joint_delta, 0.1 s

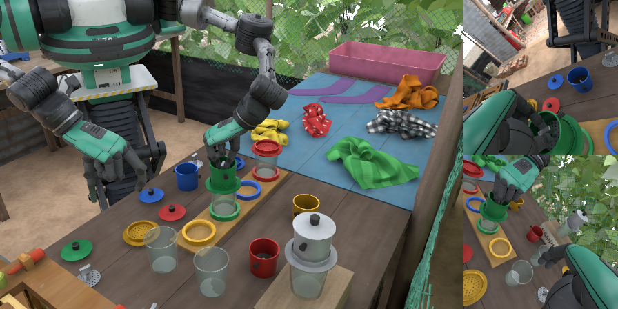R joints -67 145 56 86 127 -35 -29, 562 -84 223, 0 0 -100, 51 86 0, 81, tips 15 -1 125, 24 95 126, 6 96 126, -10 40 66, -21 39 59. L joints 78 37 -81 65 115 -91 -101, 501 170 160, 0 -1 -100, 60 80 -1, 0, tips 15 -37 124, 16 -55 125, 7 -45 63, -10 -43 55, -22 -42 50. Torso joints 300. Base. Camera 1230 -140 649, -78 36 -51, 42 91 -1

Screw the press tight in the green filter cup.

R499500501499501499499501t500499500i500500500m500500500r500500500l500500500 L500497498498499499503500t501492498i501507498m500500500r500500500l501501501 B500500500
